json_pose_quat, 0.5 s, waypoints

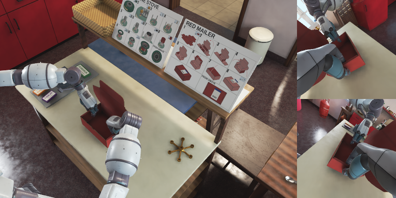R 630 -113 77, 0 1 -100, 7 100 1, 0, tips 23 44 153, 25 69 153, 9 56 79. L 634 108 65, 3 0 -100, -4 100 0, 0, tips 21 -47 153, 25 -72 152, 9 -56 78. Base. Camera 179 -790 1302, 47 45 -76, 69 -72 0
{"right": {"position": [0.630, -0.113, 0.077], "rotation": [0.002, 0.035, 0.999, 0.006], "gripper": 0.000, "thumb": [0.023, 0.044, 0.153], "index": [0.025, 0.069, 0.153], "middle": [0.009, 0.056, 0.079]}, "left": {"position": [0.634, 0.108, 0.065], "rotation": [0.013, -0.022, 1.000, -0.002], "gripper": 0.000, "thumb": [0.021, -0.047, 0.153], "index": [0.025, -0.072, 0.152], "middle": [0.009, -0.056, 0.078]}, "base": [0.000, 0.000, 0.000]}

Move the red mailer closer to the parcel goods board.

{"right": {"position": [0.630, -0.111, 0.073], "rotation": [0.000, 0.035, 0.999, 0.005], "thumb": [0.027, 0.056, 0.150], "index": [0.027, 0.059, 0.149]}, "left": {"position": [0.635, 0.108, 0.061], "rotation": [0.011, -0.022, 1.000, -0.005], "thumb": [0.023, -0.061, 0.148], "index": [0.026, -0.066, 0.150], "middle": [0.009, -0.055, 0.079]}, "base": [0.055, 0.056, 0.003]}
